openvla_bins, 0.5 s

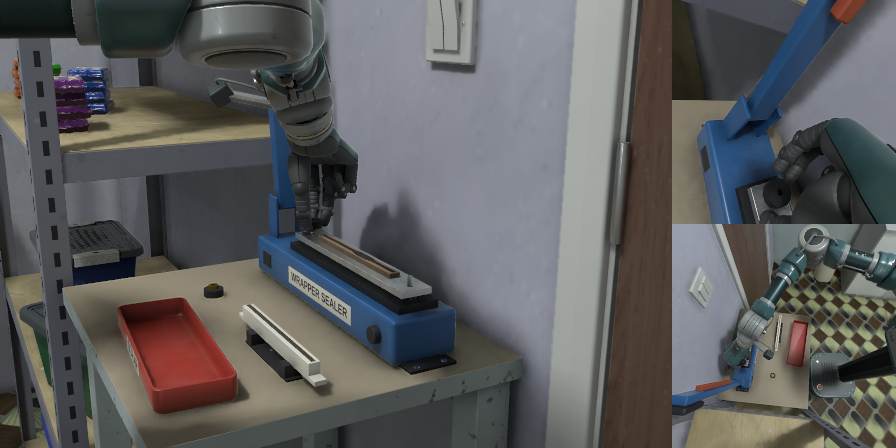R -30 -6 1024, 0 97 25, 29 -24 93, 34, tips 15 22 125, 24 71 125, 6 71 125, -10 40 66, -21 39 59. Base. Camera 350, -1 -97 -26

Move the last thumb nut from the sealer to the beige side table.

128 127 127 128 128 128 61 128 133 128 128 124 128 128 124 128 128 128 128 128 128 128 128 128 128
